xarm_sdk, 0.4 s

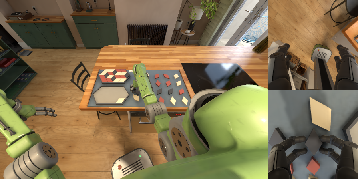R 553 -275 14, 0 1 -100, 39 92 0, 34, tips 19 -26 131, 18 25 131, -18 24 131, -18 -24 131. L 508 381 153, 0 0 -100, 29 -96 0, 126, tips 18 74 147, 18 -74 147, -18 -74 147, -18 74 147. Base. Head -25 53. Camera 103 -31 714, 55 -25 -80, -42 -91 0
right.set_servo_cartesian([552.6, -275.5, 13.9, 179.8, -0.3, 157.0])
right.set_gripper_position(230)
right.move_thumb(18.5, -25.6, 130.9)
right.move_index(18.4, 24.5, 130.9)
right.move_middle(-18.4, 23.7, 131.1)
right.move_ring(-18.4, -24.1, 130.9)
left.set_servo_cartesian([508.2, 381.2, 153.1, -180.0, 0.0, 17.0])
left.set_gripper_position(850)
left.move_thumb(18.4, 74.0, 146.6)
left.move_index(18.4, -74.1, 146.5)
left.move_middle(-18.4, -74.1, 146.5)
left.move_ring(-18.4, 74.1, 146.5)
base.move(0.0, 0.0, 0.0)
head.move(-24.7, 52.6)

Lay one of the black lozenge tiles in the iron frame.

right.set_servo_cartesian([552.0, -275.7, 14.5, 179.9, 0.1, 157.0])
right.set_gripper_position(157)
right.move_thumb(18.5, -19.6, 130.9)
right.move_index(18.4, 20.2, 131.1)
right.move_middle(-18.4, 19.0, 131.3)
right.move_ring(-18.4, -20.0, 131.2)
left.set_servo_cartesian([507.7, 381.1, 153.3, -180.0, 0.1, 17.0])
base.move(0.1, 0.1, 0.0)
